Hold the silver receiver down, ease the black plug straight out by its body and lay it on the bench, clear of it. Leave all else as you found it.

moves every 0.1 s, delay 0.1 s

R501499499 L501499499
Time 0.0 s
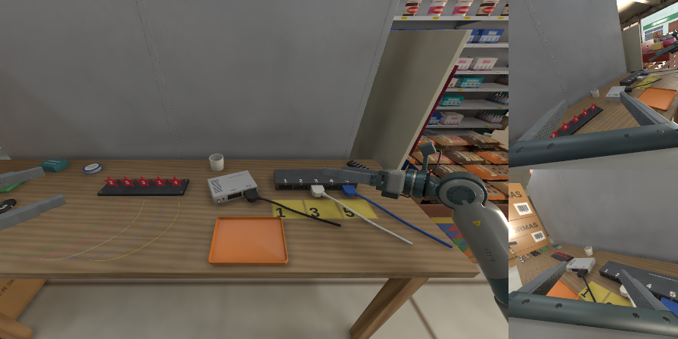C536 R564592370429526565570538561128e640626266 L383579340559513579579512439128e352620219

R500498499 L502500500
R498497500500500499497 L505501502500500501493
R495494501499501498500 L511503506499501501500
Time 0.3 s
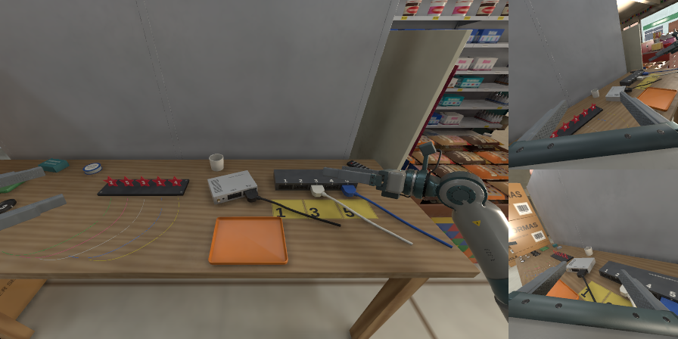C536 R563591370429526565570538560125e640626266 L384580340559513579579512439121e352620219

R492492502498502496495 L518505510498502502491
R487489503497502494500 L526508516497502502500
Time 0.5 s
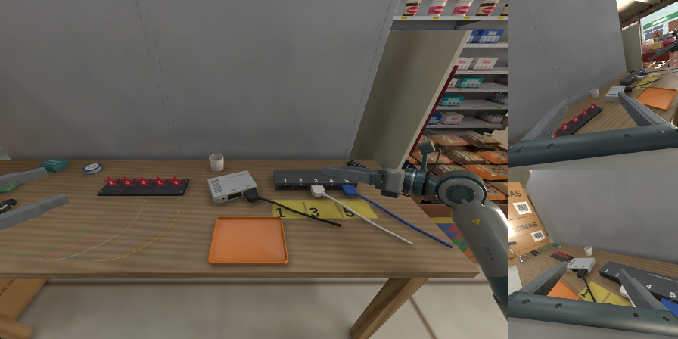C536 R562590371430528566571538560120e640625269 L386580342560514579578512439112e351619220

R482488504496502492495 L534512522496503503488
R476488506496503490500 L542514527496503504500
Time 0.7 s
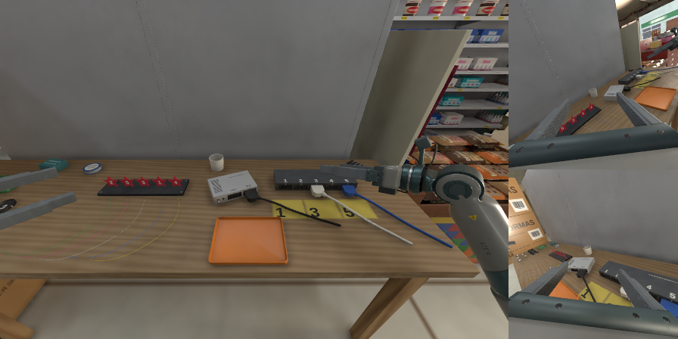C536 R560589371432532566573536558115e640622274 L390582345560517578577512437100e350616222

R472489507495504489495 L548516532495504504489
R469492507495504488500 L551516533495504504500
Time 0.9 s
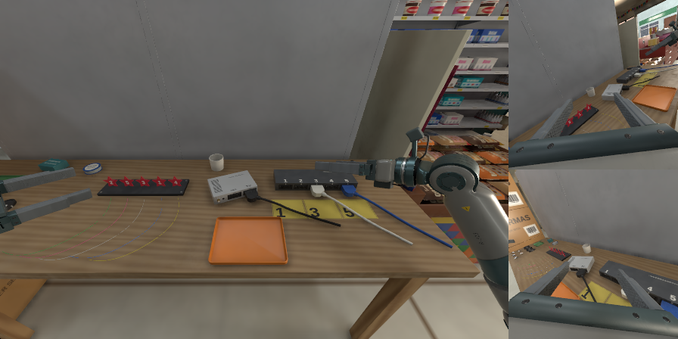C536 R556587373435538566576533556110e638618282 L398585350562520576575512436089e347611227

R468497507495504489500 L550516532495504504500
R469501507495504490495 L547515530495504504488
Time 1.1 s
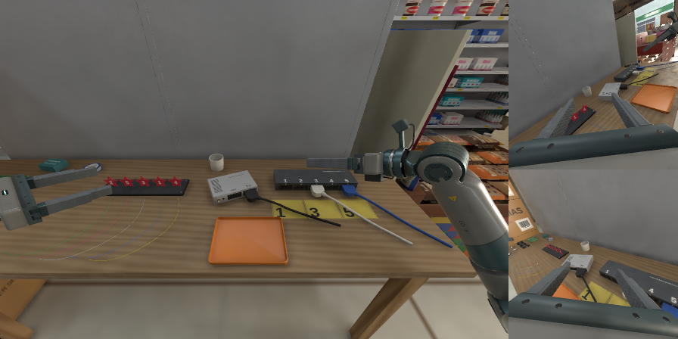C536 R550586374440544566580529553110e634614290 L407588356563524574573512433089e343604233

R471504506496503491500 L542513526496503504500e492471542
R474506505496503492500 L538511524496502504500e501490544
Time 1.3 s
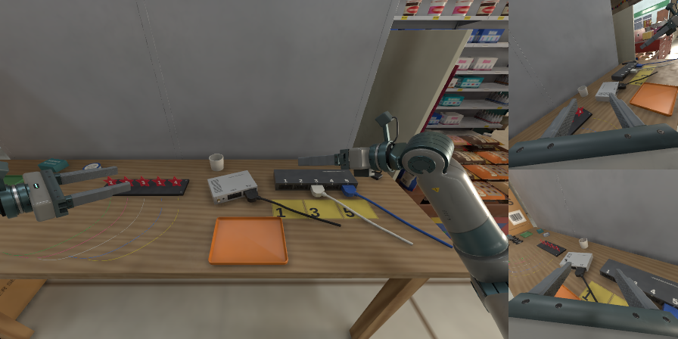C536 R546586375443549566582527551105e632613293 L413590360564527572572511431077e342601237

R474509505496502492494 L538511524496502503489e516520551
R472513506496502492500 L544512529496503504500e531541563
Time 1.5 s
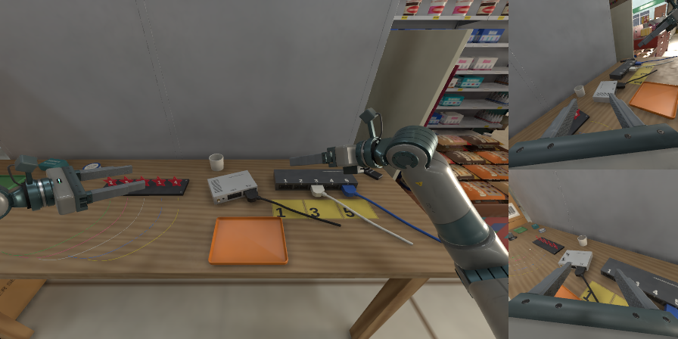C536 R540588377448554566585523548099e625610302 L421593365565531570570511430066e343599248

R469517507496503491495 L551514533495504504488e539543571
R468521507496503491500 L555515536495504505500
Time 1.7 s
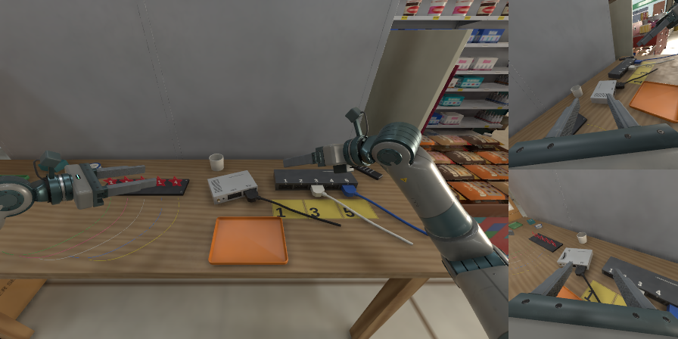C536 R536589378450557565586521547099e623610304 L427594369565534568569511429066e346603254

R468523506497503492495 L556515536495504505489
R470524506497502493500 L556515535495504505500
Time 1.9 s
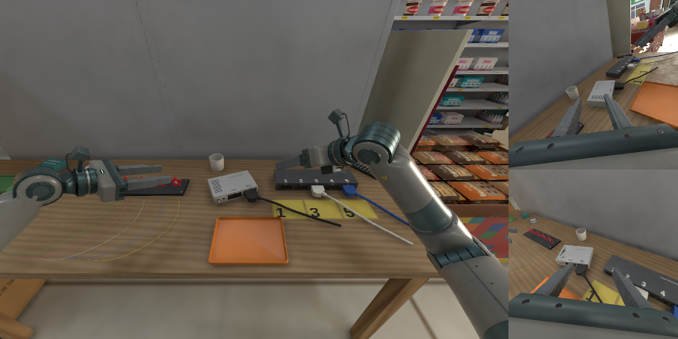C536 R529594379456563565588516544089e614609310 L438598377566538565566510426043e357612271

R471526506497502493494 L555515535495504505488
R472527506497502493500 L555516535494504505500
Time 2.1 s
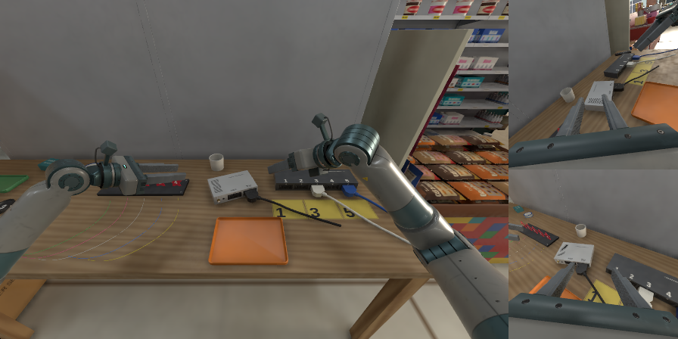C536 R524599381460566564589513543083e609610313 L448601383567542562564510424032e364614282

R472528506497502494495 L555517535494505505489
R474530506497502494500 L555518535494505505500
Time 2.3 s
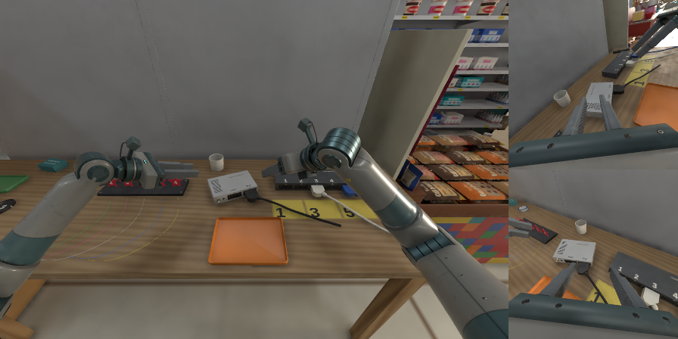C536 R520602382463568563590511542083e606610315 L455603388567545559562509422031e368614287

R476531506497502494500 L554519535494505505495
R477532506498502494500 L553520534493505506500
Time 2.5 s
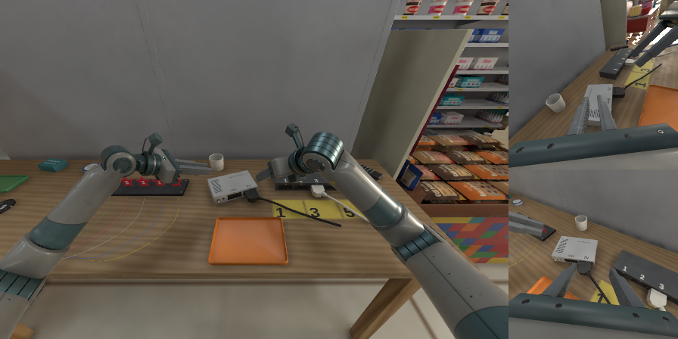C536 R514609383467571562591508540078e599612317 L467607396567550554559508419015e381615300

R479532506498502495500 L551521532493505506500
R481531506498502496500 L548522529493505506500
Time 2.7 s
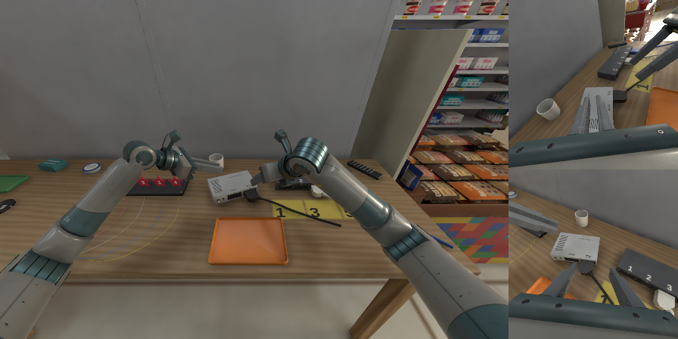C536 R511613384469573561592506539078e596612317 L474610400568554551556507418015e385614304

R485528506498502496497 L543523525493504506500
R487525505499501497500 L536522521493504506500
